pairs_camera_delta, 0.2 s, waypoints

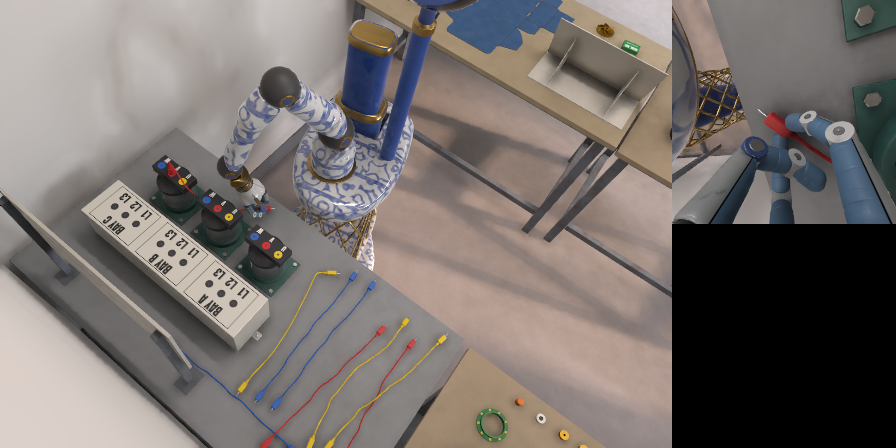R -238 -54 1681, 25 44 86, -96 21 18, 20, tips 0 28 100, 13 3 145, -12 2 144. Base. Camera 1488, 8 -48 -87

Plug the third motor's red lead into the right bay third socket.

position x=-7 y=-19 z=-32 rotation rx=-0.5 ry=-1.6 rz=+2.6 grip=-15 thumb thumb_x=+0 thumb_y=+0 thumb_z=+0 index index_x=-14 index_y=-1 index_z=-6 middle middle_x=+13 middle_y=+0 middle_z=-6 | base forward=+0 left=+0 turn_left=+0.0
